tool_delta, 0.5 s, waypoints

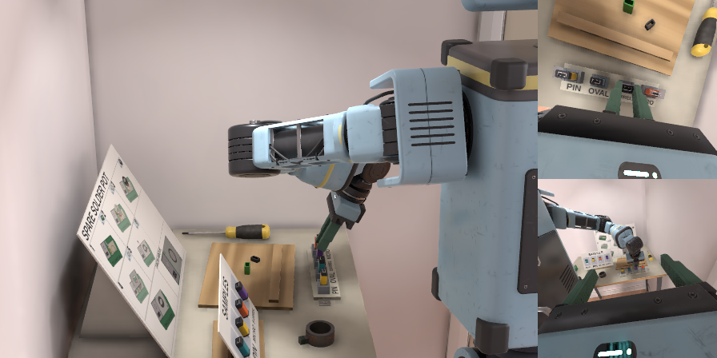R 550 603 1672, -99 10 3, 2 -7 100, 110. L 119 889 1708, -43 90 -1, -3 -1 100, 19. Base. Camera 955, 0 40 92, 100 -1 0

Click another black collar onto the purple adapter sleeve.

R499500500500500500500 L498500507501500500513 B500500500
